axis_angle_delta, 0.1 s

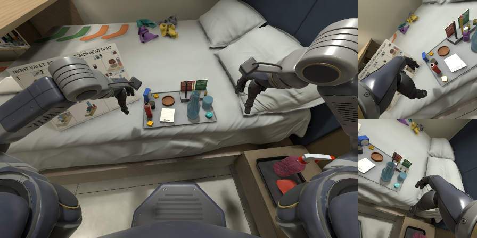R 406 -214 447, 0 0 -100, 100 0 0, 75, tips 15 1 126, 24 89 126, 6 94 125, -10 40 66, -21 39 60. L 445 193 390, 6 0 -100, -100 -4 -6, 73, tips 15 -4 125, 24 -92 126, 6 -94 125, -10 -40 66, -21 -39 60. Base. Head 0 54. Camera 105 0 756, 58 0 -81, 0 -100 0

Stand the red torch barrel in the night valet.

right position: 0.0 0.0 0.0; gripper: 6.4; thumb: 0.0 0.2 -0.2; index: 0.0 -1.0 0.0; middle: 0.0 -1.2 0.0; ring: 0.0 0.0 0.0; little: 0.0 0.0 0.0
left position: 3.3 -1.7 -3.1; rotation: 0.00 -0.83 0.56 3.6; gripper: 5.1; thumb: 0.0 -1.4 0.0; index: 0.0 1.1 0.0; middle: 0.0 1.2 0.0; ring: 0.0 0.0 0.0; little: 0.1 0.0 0.0
base: 0.0 0.0 0.0
